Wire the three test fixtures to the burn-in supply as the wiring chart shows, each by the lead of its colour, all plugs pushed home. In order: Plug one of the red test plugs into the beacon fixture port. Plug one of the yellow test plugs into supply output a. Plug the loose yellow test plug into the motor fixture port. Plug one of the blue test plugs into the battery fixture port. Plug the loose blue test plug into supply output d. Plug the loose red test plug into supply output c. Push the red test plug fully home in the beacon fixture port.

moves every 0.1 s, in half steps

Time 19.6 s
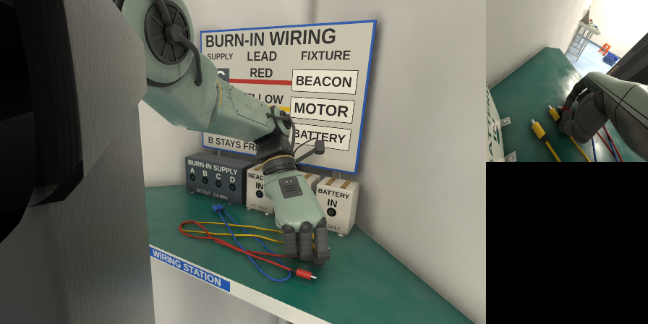C517 R531582371517599502513499401000t522543628i526566631m508554575r486552567e471492334

Rt501504498i500498497m500499506r500498505
R500498500t500497500i499506499m500500509r500497510
Rt500495500i498509500m500499512r500499509
R500498500t500494501i498509501m500499509r500499507
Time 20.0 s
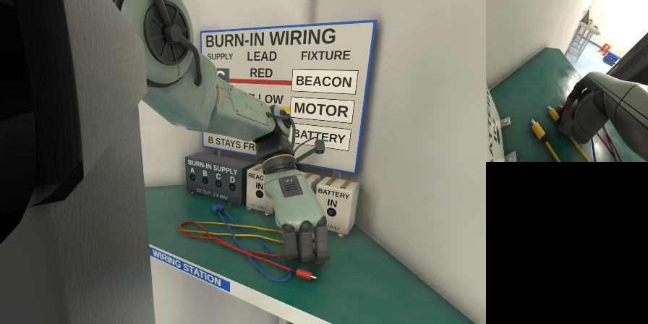C517 R531582371517599502513499401002t522541628i525571630m508553584r486549576e471492334

R500496500i498505501r500499504
R500488500t500499500i499501500
R498478499500498500500
R491464497500486500500
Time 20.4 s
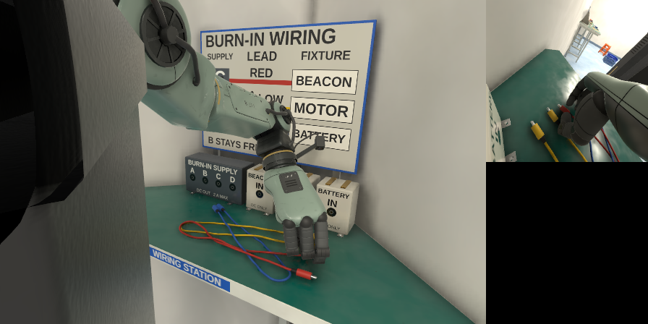C517 R531579371517599502513499401007t522537629i524576631m508552589r486548580e470493333

R483458494502474501500
R480472491500474500500
R481488493501478498500
R490498499500486500500
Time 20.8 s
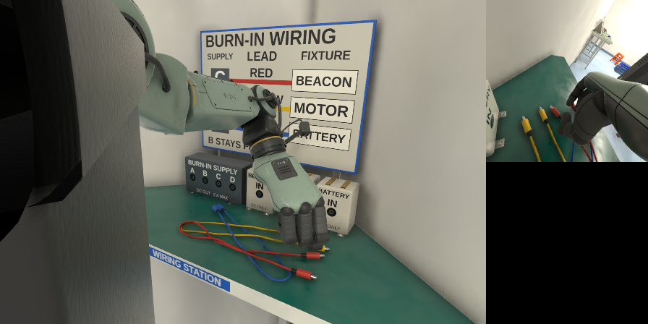C517 R527573370516599506531500405007t522538628i524575631m508552589r486548580e463496323

hold
hold
hold
R503502499501508498500
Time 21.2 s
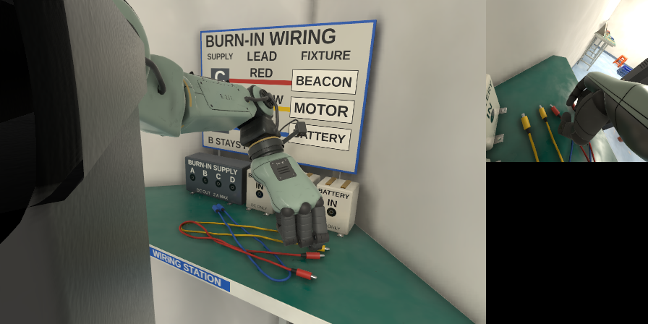C517 R527573370516599505533500406007t522538628i524575631m508552589r486548580e462497322

R508506501501518498500
R513514505500526500500
R514522507500528500500
R511526504500522500500
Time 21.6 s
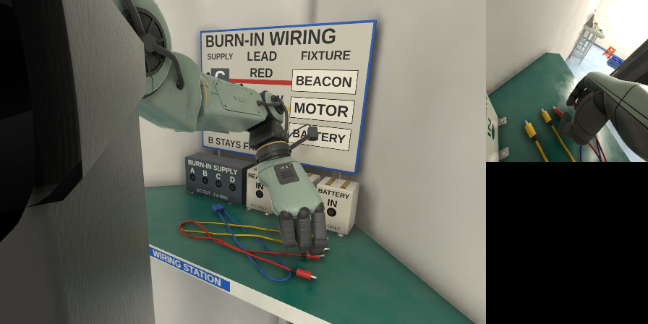C517 R530576371517598503516500401007t522538628i524575631m508552589r486548580e467494329

R508526503499514502500
R502524501499508502500
R501520498
R500514500
